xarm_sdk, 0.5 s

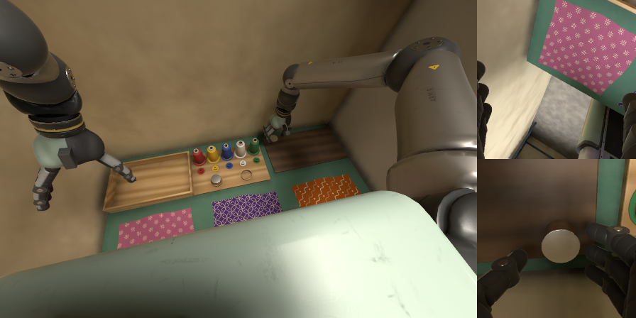R 568 -299 867, 0 0 -100, 0 100 0, 56, tips 0 -38 145, 23 36 147, 0 36 147, -23 36 146. L 314 288 1148, -31 29 -91, 25 -89 -37, 126, tips 0 76 145, 23 -74 147, 0 -74 147, -23 -74 147. Base. Head -12 60. Camera 118 -14 1494, 49 -10 -87, -21 -98 0
right.set_servo_cartesian([568.0, -299.2, 866.6, 179.7, 0.2, -179.8])
right.set_gripper_position(380)
right.move_thumb(0.0, -37.6, 145.2)
right.move_index(23.0, 35.8, 146.8)
right.move_middle(0.0, 36.4, 146.5)
right.move_ring(-23.0, 35.8, 146.5)
left.set_servo_cartesian([314.0, 287.8, 1148.1, -157.6, 11.6, 20.3])
left.set_gripper_position(850)
left.move_thumb(0.0, 75.7, 144.9)
left.move_index(23.0, -74.0, 146.6)
left.move_middle(0.0, -74.0, 146.6)
left.move_ring(-23.0, -74.0, 146.6)
base.move(0.0, 0.0, 0.0)
head.move(-12.0, 59.9)

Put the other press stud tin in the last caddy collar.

right.set_servo_cartesian([569.7, -298.0, 843.5, 179.7, 0.2, -179.7])
right.set_gripper_position(381)
right.move_thumb(0.0, -38.0, 145.3)
right.move_middle(0.0, 37.0, 146.3)
left.set_servo_cartesian([314.3, 287.8, 1148.0, -157.6, 11.6, 20.3])
